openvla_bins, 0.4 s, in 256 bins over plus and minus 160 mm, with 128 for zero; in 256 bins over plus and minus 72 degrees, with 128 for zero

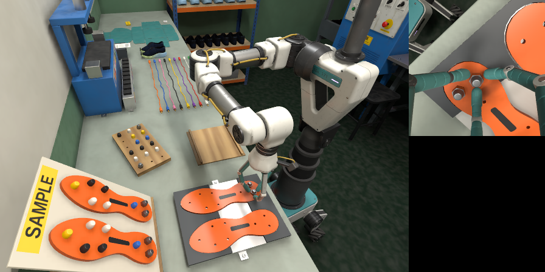R 166 186 767, -1 74 67, -82 38 -44, 22, tips 0 -17 199, 15 9 199, -15 9 199. Base. Camera 1529, 2 -74 -67

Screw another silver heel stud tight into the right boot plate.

127 128 128 128 128 128 16 128 132 128 125 126 128 134 125 128 128 128 128
